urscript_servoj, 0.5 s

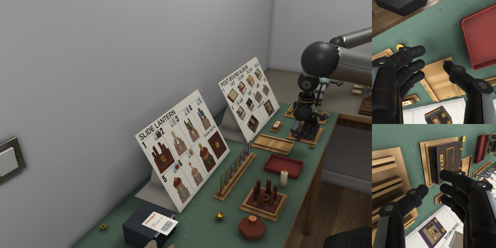R joints 86 73 -99 119 -45 23 51, 440 -177 102, 1 71 -71, 1 71 71, 17, tips 0 -18 145, 23 17 146, 0 17 147, -23 17 147. L joints 111 36 -115 125 -69 8 58, 421 147 98, -2 -3 -100, 48 88 -4, 28, tips 0 24 145, 23 -22 147, 0 -22 146, -23 -22 146. Torso joints 709. Base. Camera 213 1349 785, 47 -75 -47, -86 -51 -5
servoj([1.4971, 1.2743, -1.7300, 2.0841, -0.7896, 0.3966, 0.8908]) # right
rq_move(220) # right
set_thumb([0.000, -0.018, 0.145]) # right
set_index([0.023, 0.017, 0.146]) # right
set_middle([0.000, 0.017, 0.147]) # right
set_ring([-0.023, 0.017, 0.147]) # right
servoj([1.9329, 0.6327, -2.0005, 2.1791, -1.2046, 0.1366, 1.0073]) # left
rq_move(198) # left
set_thumb([0.000, 0.024, 0.145]) # left
set_index([0.023, -0.022, 0.147]) # left
set_middle([0.000, -0.022, 0.146]) # left
set_ring([-0.023, -0.022, 0.146]) # left
set_torso([0.709])
set_base([0.000, 0.000, 0.0000])

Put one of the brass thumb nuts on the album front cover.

rq_move(219) # right
set_middle([0.000, 0.018, 0.147]) # right
set_ring([-0.023, 0.017, 0.146]) # right
servoj([1.9845, 0.4466, -1.9834, 2.1823, -1.1691, 0.2095, 0.2333]) # left
rq_move(197) # left
set_ring([-0.023, -0.022, 0.147]) # left
set_base([0.000, 0.000, 0.0003])
